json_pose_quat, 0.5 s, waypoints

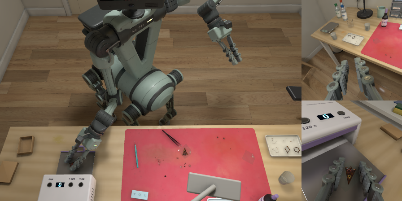R 296 -597 36, -5 -82 -57, -100 7 0, 33. L 528 158 254, 82 -7 -57, -9 -100 0, 16. Camera 794 -603 1025, -40 39 -83, 71 71 -2
{"right": {"position": [0.296, -0.597, 0.036], "rotation": [0.337, 0.605, -0.649, 0.316], "gripper": 0.033}, "left": {"position": [0.528, 0.158, 0.254], "rotation": [0.022, 0.885, -0.038, 0.463], "gripper": 0.016}}

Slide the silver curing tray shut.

{"right": {"position": [0.293, -0.537, 0.053], "rotation": [0.387, 0.538, -0.686, 0.300], "gripper": 0.000}}
